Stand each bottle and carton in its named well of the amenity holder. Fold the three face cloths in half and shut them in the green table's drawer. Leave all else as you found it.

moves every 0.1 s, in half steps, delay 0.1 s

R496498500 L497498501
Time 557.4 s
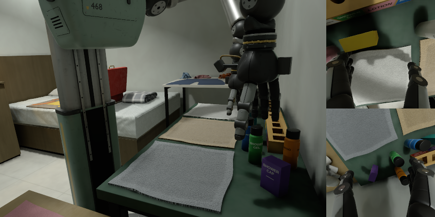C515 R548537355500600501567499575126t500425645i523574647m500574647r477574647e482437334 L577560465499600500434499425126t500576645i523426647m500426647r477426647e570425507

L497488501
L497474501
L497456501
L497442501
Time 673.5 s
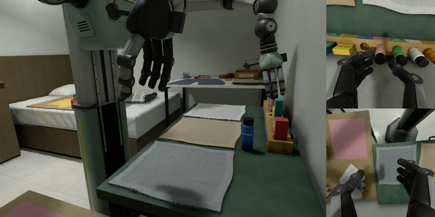C515 R491513347477597510540500592078t500451645i523547647m500547647r477547647e440413327 L606538445517598491541501591036t500528645i523474646m500474647r477475646e584439520

L473454469t500504500
L461474456i500497500
L455490447
L453498446
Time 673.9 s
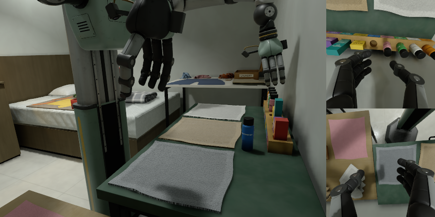C515 R491513347477597510540500592078t500451645i523547647m500547647r477547647e440414327 L601528439517598491542501591043t500531645i523470646m500470647r477470646e585435515

L453498446
L455498447e503492435
L454500448
L453498446
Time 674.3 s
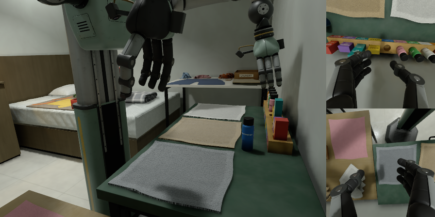C515 R491513347477597510540500592078t500451645i523547647m500547647r477547647e440413327 L591528427517598491542501591044t500532645i523470646m500470647r477470646e586434502

L453498446e493488428
L455498447e488472429
L455498447
L452498447
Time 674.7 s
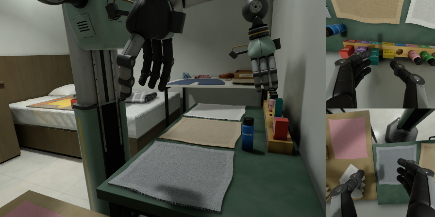C515 R491513347477597510540500592078t500451645i523547647m500547647r477547647e440413327 L582528415517598492542500591044t500532645i523470646m500470647r477470646e585430487

L454498448
L455498447
L454498448
L454498448e473492433
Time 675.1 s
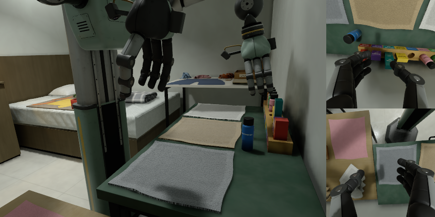C515 R491513347477597510540500592078t500451645i523547647m500547647r477547647e440413327 L572528402517598492542501591044t500532645i523470646m500470647r477470646e582430473

L453498446e464476429
L455500447498498499500e464486433
L455504451e466500438
L464522460e474520449
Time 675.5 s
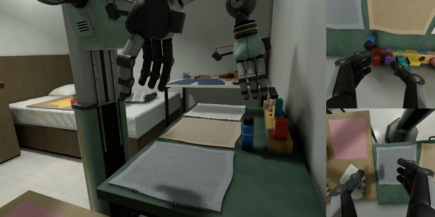C515 R491513347477597510540500592078t500451645i523547647m500547647r477547647e440413327 L562528390518598492541500591044t500532645i523470646m500470647r477470646e575427458

L476544472e482534460
L488560488
L497562501e497552483
L500554504e502550492
